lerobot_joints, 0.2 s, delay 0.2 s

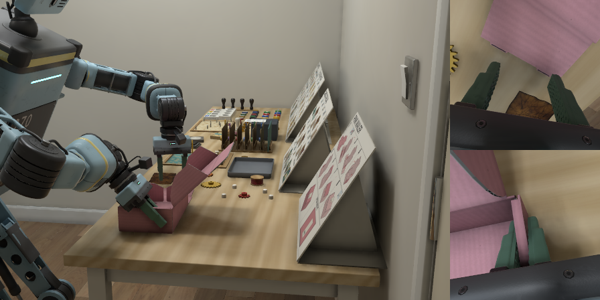R joints 93 35 -100 122 18 -83 96, 489 -112 33, 68 2 -73, 3 -100 0, 9. L joints 92 53 -82 116 72 -86 -8, 433 237 43, 0 -1 -100, -94 -33 0, 60. Torso joints 414. Base. Camera 830 -1365 533, -14 96 -24, 99 15 0
{"right_j1.pos": 93.0, "right_j2.pos": 34.8, "right_j3.pos": -100.4, "right_j4.pos": 121.7, "right_j5.pos": 18.1, "right_j6.pos": -82.7, "right_j7.pos": 95.6, "right_grip.pos": 8, "left_j1.pos": 91.7, "left_j2.pos": 52.5, "left_j3.pos": -81.6, "left_j4.pos": 116.3, "left_j5.pos": 72.3, "left_j6.pos": -86.4, "left_j7.pos": -7.5, "left_grip.pos": 54, "t1.pos": 413.9, "forward.pos": 0.0, "left.pos": 0.0, "turn_left.pos": 0.0}

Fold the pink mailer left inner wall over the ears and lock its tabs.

{"right_j1.pos": 92.7, "right_j2.pos": 34.9, "right_j3.pos": -100.7, "right_j4.pos": 121.3, "right_j5.pos": 18.0, "right_j6.pos": -82.1, "right_j7.pos": 95.5, "right_grip.pos": 0, "left_j1.pos": 91.6, "left_j2.pos": 53.4, "left_j3.pos": -82.8, "left_j4.pos": 114.7, "left_j5.pos": 71.8, "left_j6.pos": -84.5, "left_j7.pos": -26.6, "left_grip.pos": 54, "t1.pos": 413.6, "forward.pos": 0.0, "left.pos": 0.0, "turn_left.pos": 0.0}
